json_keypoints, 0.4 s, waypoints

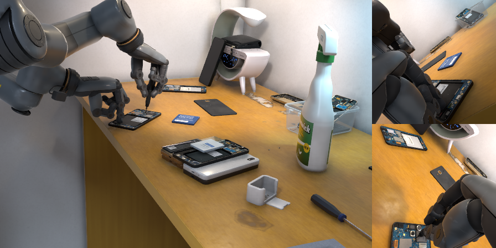R 555 -143 63, 1 0 -100, 100 -8 1, 0, tips 17 38 122, 24 53 124, 6 56 124, -14 43 56. L 464 -154 16, 46 -13 -88, -85 23 -48, 0, tips 23 -44 81, 23 -39 120, 6 -44 75, -13 -40 67. Base. Camera -174 -1048 377, 65 68 -32, 73 -68 4
{"right": {"points": [553.3, -143.4, 183.1, 545.0, -142.0, 63.0, 564.9, -143.7, 63.2], "thumb": [16.8, 38.5, 122.2], "index": [24.0, 53.1, 123.8], "middle": [5.6, 55.6, 124.2], "ring": [-13.6, 43.1, 56.3]}, "left": {"points": [408.3, -138.2, 121.3, 455.6, -151.6, 11.3, 472.5, -156.1, 20.9], "thumb": [23.5, -43.9, 80.7], "index": [22.8, -38.8, 119.6], "middle": [5.6, -43.7, 75.1], "ring": [-13.1, -40.5, 66.6]}, "base": [0.0, 0.0, 0.000]}

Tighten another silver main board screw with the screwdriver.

{"right": {"points": [553.6, -144.1, 179.6, 544.9, -142.8, 59.5, 564.8, -144.5, 59.7], "thumb": [16.9, 58.5, 114.2], "index": [24.0, 45.2, 120.9], "middle": [5.6, 37.6, 114.2], "ring": [-13.4, 42.2, 56.2]}, "left": {"points": [410.9, -137.9, 114.0, 457.0, -150.3, 3.4, 474.0, -155.0, 12.9], "thumb": [24.4, -43.0, 80.6], "index": [22.8, -37.1, 118.1], "middle": [5.6, -43.6, 75.6], "ring": [-13.1, -40.5, 66.5]}}
